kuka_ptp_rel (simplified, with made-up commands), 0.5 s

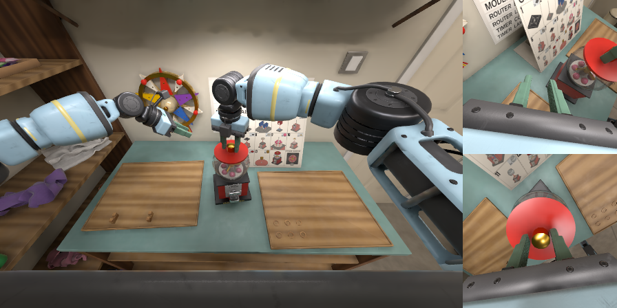R joints 111 4 -99 64 101 -86 82, 537 3 260, 1 -1 -100, -39 -92 1, 38. L joints 102 44 -95 80 115 -45 -35, 621 178 265, 36 -61 -70, -87 -50 -1, 30. Torso joints 498. Base. Head 0 44. Camera 121 0 626, 72 0 -70, 0 -100 0

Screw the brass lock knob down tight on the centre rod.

R: PTP_REL {A1 -0.84, A2 0.10, A3 1.45, A4 0.13, A5 -1.49, A6 -0.89, A7 -54.71}
L: PTP_REL {A1 0.00, A2 0.06, A3 -0.01, A4 0.08, A5 -0.01, A6 0.02, A7 0.01}
